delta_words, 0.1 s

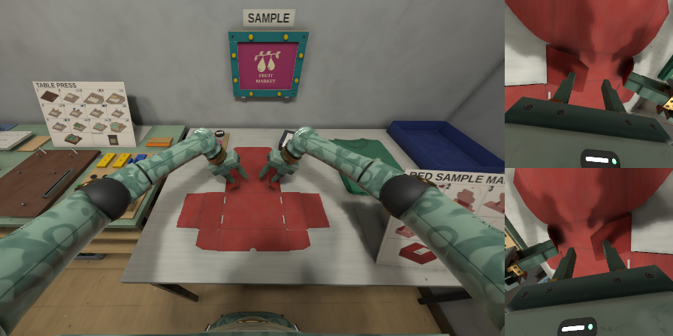R 62 512 433, -50 86 0, 86 50 -1, 50. L -56 516 431, 48 87 0, 87 -48 0, 50. Base. Head 0 47. Camera 1374, 0 73 69, 100 0 0

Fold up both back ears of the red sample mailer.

R left 9 down 19 tipaway 0 L right 9 down 18 near 1 tipaway 0 close 1 B500500500
